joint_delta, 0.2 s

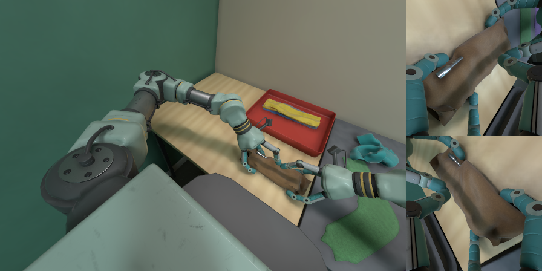R joints 84 49 -96 117 -86 50 -51, 417 -62 33, -5 71 -71, 5 -70 -71, 86, tips 0 -49 147, 45 26 147, -45 26 147. L joints 79 47 -91 123 -103 49 -28, 416 33 33, 4 -71 -70, 5 -70 71, 85, tips 0 49 147, 45 -26 147, -44 -27 146. Torso joints 250. Base. Camera 83 49 481, 49 41 -77, 64 -77 0

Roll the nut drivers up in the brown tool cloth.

R504506503502505507495499t500500500i497503499m504503499 L505507503503509506493499t500500500i497497500m502497500 B500500500
